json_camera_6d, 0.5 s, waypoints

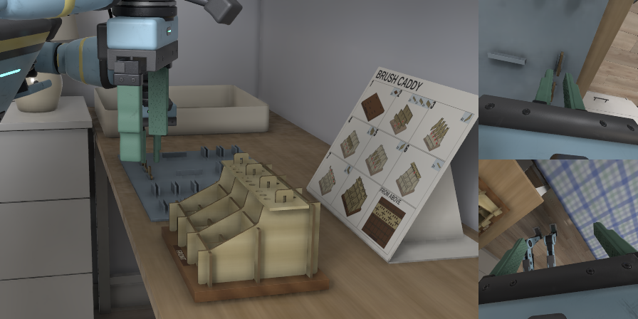R -96 -25 749, -2 97 25, -10 24 -96, 110. L -199 -6 1617, -3 97 25, -96 4 -27, 18. Base. Camera 1200, 2 -97 -24
{"right": {"position": [-0.096, -0.025, 0.749], "rotation": [0.994, 0.047, -0.094, -0.103, 0.244, -0.964], "gripper": 0.110}, "left": {"position": [-0.199, -0.006, 1.617], "rotation": [0.274, 0.245, -0.930, -0.961, 0.039, -0.273], "gripper": 0.018}, "base": [0.000, 0.000, 0.000]}

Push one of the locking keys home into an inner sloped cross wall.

{"right": {"position": [-0.096, -0.025, 0.749], "rotation": [0.994, 0.047, -0.094, -0.103, 0.244, -0.964], "gripper": 0.110}, "left": {"position": [-0.200, 0.017, 1.623], "rotation": [0.274, 0.239, -0.932, -0.962, 0.044, -0.271], "gripper": 0.018}, "base": [0.000, 0.000, 0.000]}
